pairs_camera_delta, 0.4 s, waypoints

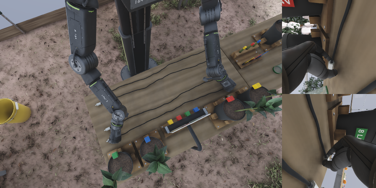R -172 264 758, -63 47 61, 40 88 -27, 3, tips 13 28 104, 13 49 105, 5 38 53, -8 35 47, -18 35 43. L 556 -53 834, 66 -8 75, -41 -87 26, 16, tips 13 -19 105, 13 -59 106, 5 -37 62, -8 -33 55, -18 -33 50. Base. Camera 809, -2 -28 -96

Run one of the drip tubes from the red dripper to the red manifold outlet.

R: position x=+0 y=+0 z=+0 rotation rx=+0.1 ry=+0.0 rz=+0.0 grip=-3 thumb thumb_x=+2 thumb_y=+18 thumb_z=-7 index index_x=+3 index_y=-16 index_z=-7 middle middle_x=+0 middle_y=+0 middle_z=+0 ring ring_x=-1 ring_y=+0 ring_z=+1 little little_x=+0 little_y=+0 little_z=+0 | L: position x=+4 y=+2 z=-1 rotation rx=+0.0 ry=+0.2 rz=+0.5 grip=-14 thumb thumb_x=+0 thumb_y=-13 thumb_z=-3 index index_x=+1 index_y=+12 index_z=-3 middle middle_x=+0 middle_y=+0 middle_z=-2 ring ring_x=+0 ring_y=+0 ring_z=+0 little little_x=+1 little_y=+0 little_z=-1 | base forward=+0 left=+1 turn_left=+0.0
